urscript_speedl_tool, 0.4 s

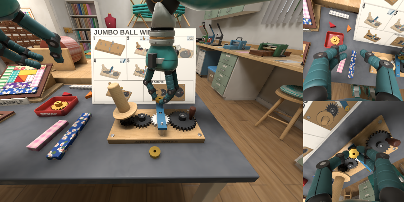R 25 173 297, 1 100 0, 80 0 -60, 16, tips 0 -18 145, 12 15 146, -12 15 146. L -244 50 265, -1 81 58, 99 -7 10, 31, tips 0 25 146, 12 -24 147, -12 -23 146. Base. Head 0 32. Camera 252, 0 53 85, 100 0 0

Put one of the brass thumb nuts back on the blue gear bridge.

speedl(in_tool([0.001, 0.000, 0.015, 0.00, 0.00, -0.03]), a=5) # right
rq_move(252) # right
set_thumb([0.000, 0.000, 0.000]) # right
set_index([0.000, 0.000, 0.000]) # right
set_middle([0.000, 0.000, 0.000]) # right
speedl(in_tool([0.000, 0.000, 0.000, 0.00, 0.00, 0.00]), a=5) # left
rq_move(191) # left
set_thumb([0.000, 0.000, 0.000]) # left
set_index([0.000, 0.000, 0.000]) # left
set_middle([0.000, 0.000, 0.000]) # left
set_base([0.000, 0.000, 0.000])
set_head([0.00, 0.00])
